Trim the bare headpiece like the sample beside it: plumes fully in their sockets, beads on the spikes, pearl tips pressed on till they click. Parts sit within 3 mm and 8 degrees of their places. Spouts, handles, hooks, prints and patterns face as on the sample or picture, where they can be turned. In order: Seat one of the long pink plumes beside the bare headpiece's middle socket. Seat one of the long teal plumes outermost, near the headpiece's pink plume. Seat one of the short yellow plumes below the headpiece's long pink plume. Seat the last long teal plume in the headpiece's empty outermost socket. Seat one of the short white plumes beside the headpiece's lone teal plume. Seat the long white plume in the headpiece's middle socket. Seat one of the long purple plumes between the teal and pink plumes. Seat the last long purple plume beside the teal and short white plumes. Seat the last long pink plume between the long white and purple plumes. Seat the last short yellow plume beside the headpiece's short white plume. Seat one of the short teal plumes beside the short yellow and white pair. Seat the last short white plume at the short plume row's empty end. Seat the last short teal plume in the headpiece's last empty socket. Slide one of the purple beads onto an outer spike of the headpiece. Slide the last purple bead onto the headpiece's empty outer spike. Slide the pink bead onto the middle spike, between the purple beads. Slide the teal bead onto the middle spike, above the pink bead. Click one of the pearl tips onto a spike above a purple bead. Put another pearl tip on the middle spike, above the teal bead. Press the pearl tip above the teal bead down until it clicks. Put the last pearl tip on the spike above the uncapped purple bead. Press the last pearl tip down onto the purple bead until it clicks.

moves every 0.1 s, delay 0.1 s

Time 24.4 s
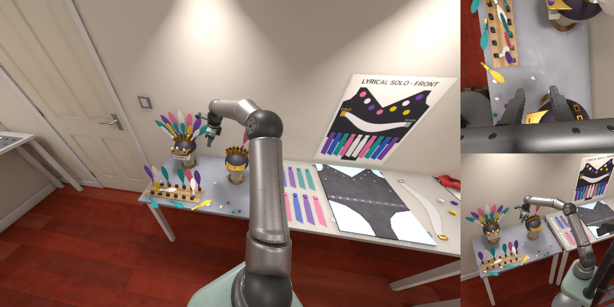C540 R468631428478597510516493598036e523553343 E473540

R452528488497500493500
R452527488497500493500
R453528489497500493500
R453529488497500494500
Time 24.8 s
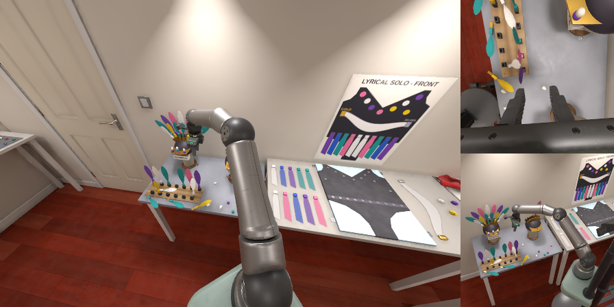C540 R444645422490599505516497599036e501564348 E473540

R454530488497500494500
R456531490497500495500
R462532491498500496500
R471532493499500497500
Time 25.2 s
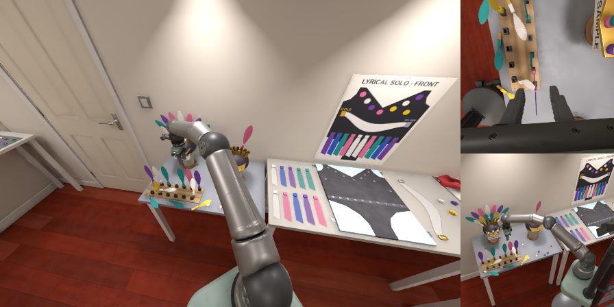C540 R427657418498600501516500599036e488575350 E473540

R484533496
R494536499
R499538500500500500500
R499537500
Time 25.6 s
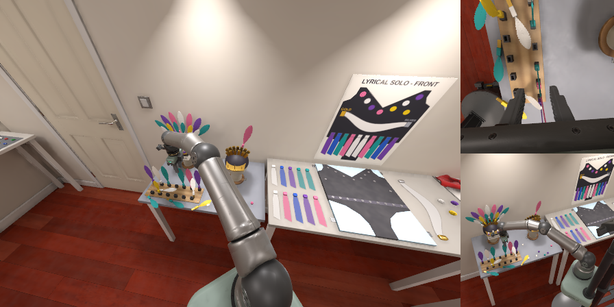C540 R421674416500600500516500599036e479589352 E473540

R500528500
R501516500
R500507500
hold
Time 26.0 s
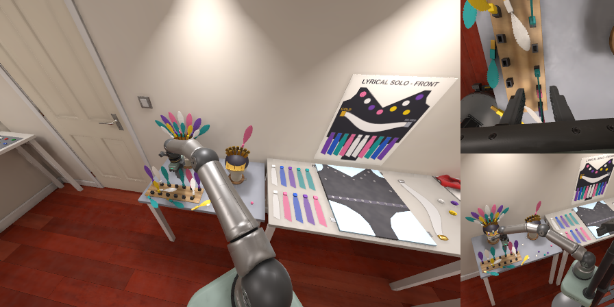C540 R421683416500600500516500599036e478594353 E473540

hold
hold
R500500500500500500464
hold
hold
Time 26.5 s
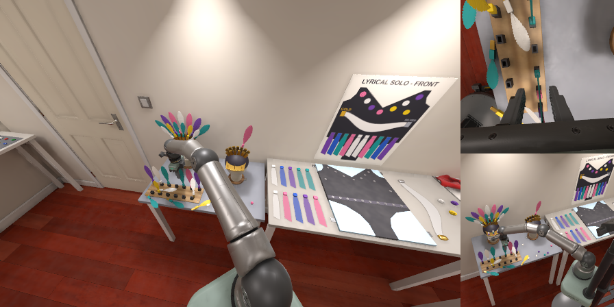C540 R421683416500600500516500599004e478594353 E473540

hold
R500496500
R500491500
R501482500
